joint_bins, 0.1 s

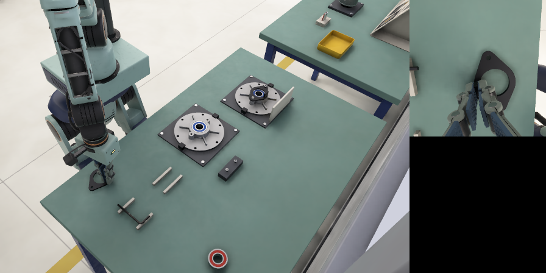R joints 40 25 3 139 -6 16 -135, 282 -186 888, -1 0 -100, -97 -25 0, 5. Torso joints 409. Camera 837 -452 1769, -39 51 -77, 75 66 5

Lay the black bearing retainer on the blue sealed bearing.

130 117 131 129 129 138 128 0 128
